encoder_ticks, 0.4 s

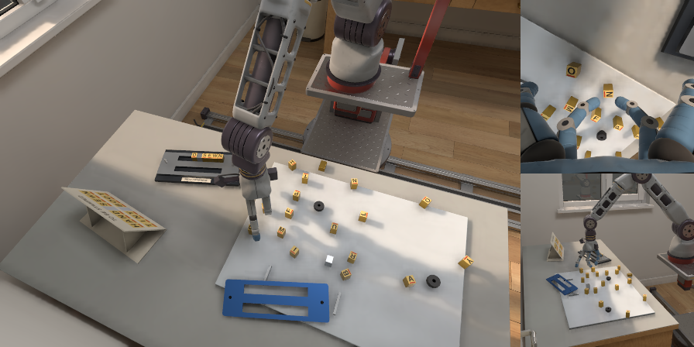R joints 11 38 103 0 40 138, 840 -105 60, -1 0 -100, -86 -52 1, 126, tips 18 -98 131, 18 104 128, -18 20 147, -18 -20 147. Torso joints 386. Camera 1184 109 758, -50 -29 -82, -39 92 -8
2170,2479,3215,2044,2504,3623,126,18,-98,131,18,104,128,-18,20,147,-18,-20,147,386

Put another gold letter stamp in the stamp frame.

2173,2484,3213,2046,2500,3613,126,18,-98,131,18,104,129,-18,20,147,-18,-20,147,386
